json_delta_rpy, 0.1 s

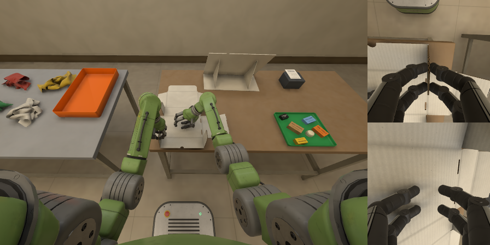R 585 25 27, 2 57 -82, -1 82 57, 28, tips 19 -21 145, 18 23 146, -18 23 146, -18 -22 147. L 477 135 81, 2 0 -100, 0 100 0, 0, tips 19 6 146, 18 -7 147, -18 -7 147, -18 7 147. Base. Head 0 55. Camera 96 1 738, 58 0 -82, 0 -100 0

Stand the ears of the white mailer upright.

{"right": {"position": {"x": 0.7, "y": 0.1, "z": -0.5}, "grip": 0.43}, "left": {"position": {"x": 13.3, "y": -0.5, "z": 2.3}, "rotation": {"roll": 0.1, "pitch": -0.6, "yaw": 0.0}, "thumb": {"thumb_x": 0.1, "thumb_y": -2.5, "thumb_z": -2.9}, "index": {"index_x": 0.0, "index_y": 4.0, "index_z": -4.9}, "middle": {"middle_x": 0.0, "middle_y": 4.0, "middle_z": -4.8}, "ring": {"ring_x": 0.0, "ring_y": -3.7, "ring_z": -4.7}}}
